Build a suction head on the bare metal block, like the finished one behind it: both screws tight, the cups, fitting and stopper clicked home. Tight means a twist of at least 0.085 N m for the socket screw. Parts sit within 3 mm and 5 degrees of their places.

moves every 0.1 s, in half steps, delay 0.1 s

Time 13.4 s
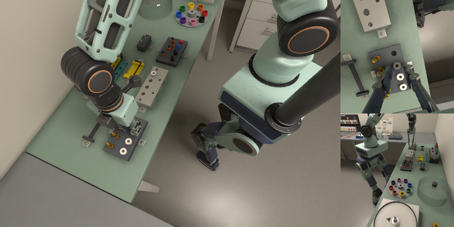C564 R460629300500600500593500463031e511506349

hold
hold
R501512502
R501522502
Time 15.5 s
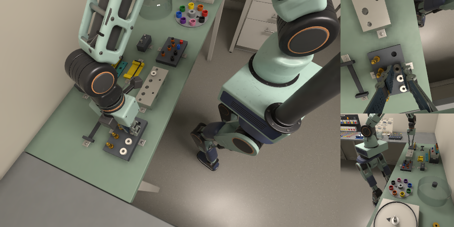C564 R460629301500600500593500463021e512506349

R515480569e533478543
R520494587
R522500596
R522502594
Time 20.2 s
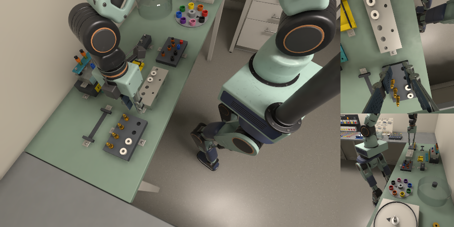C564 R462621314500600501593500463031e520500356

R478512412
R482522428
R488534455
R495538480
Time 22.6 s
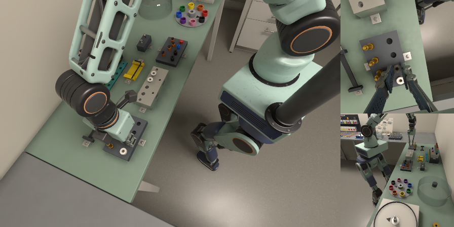C564 R457633292500600500593500463020e505511344

R503460505
R506454523
R510462543
R515478571
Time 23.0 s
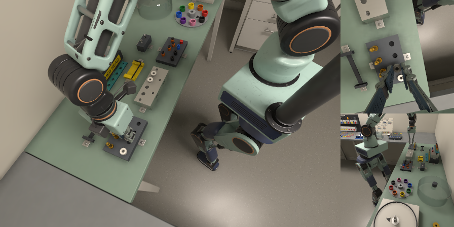C564 R457626296499600500593501463020e509508346

R520494589
R522502596
R524502597
R524500597
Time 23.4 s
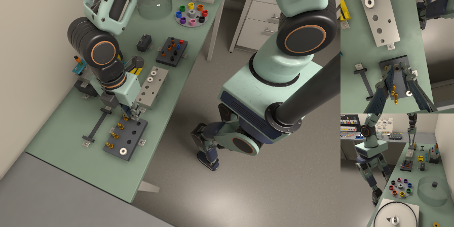C564 R462624315499600499593500463020e517502355

R522500596
R522502596
R521502594e536492542
R519500578
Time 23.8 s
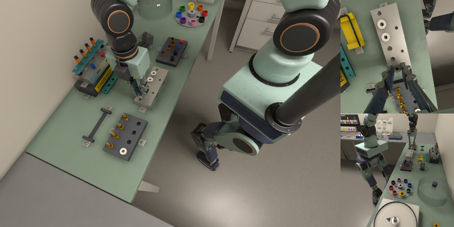C564 R467624335500600499593500463020e526498364

R514500558
R507500527
R502500509
hold
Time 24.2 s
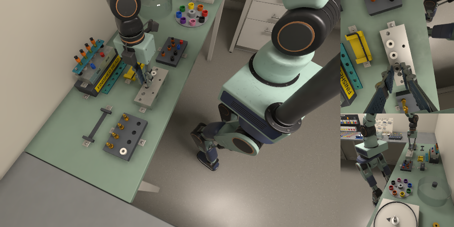C564 R469624346500600499593500463020e531497370

hold
hold
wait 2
R498508499
R498518499
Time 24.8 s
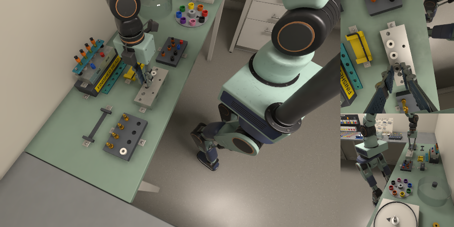C564 R469624346500600500593500463020e531496370

R498526499
R500530500
R500522500
R500516500
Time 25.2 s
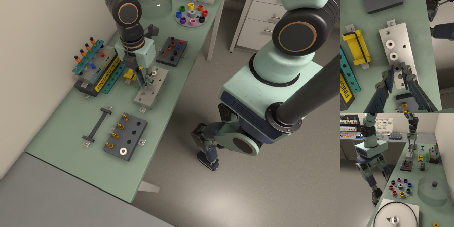C564 R469628346500600500593500463020e528498370

hold
hold
R500528500
R500540500
R500538500
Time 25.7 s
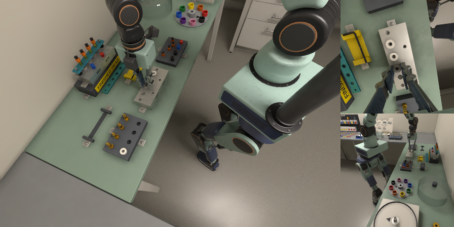C564 R469630346499600500593501463020e528499370

hold
hold
R500514500
R500504500501500498510
R500500500
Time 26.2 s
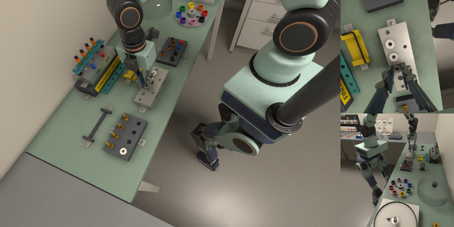C564 R469630346499600500593501463021e527499370

hold
hold
R500496500
R499476498
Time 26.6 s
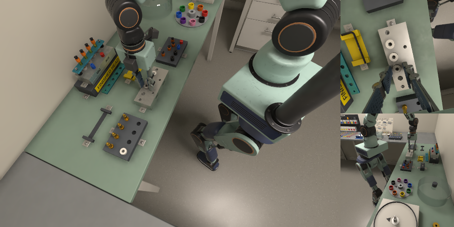C564 R469630346500600500593500463031e527499370

R499454489
R493454467
R484466441
R478484419
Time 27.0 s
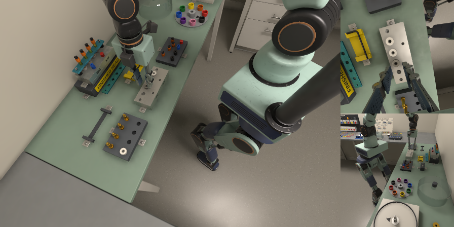C564 R468623342500600500593500463031e531496368

R477496401
R474502397
R473500398
R473500398498500501500
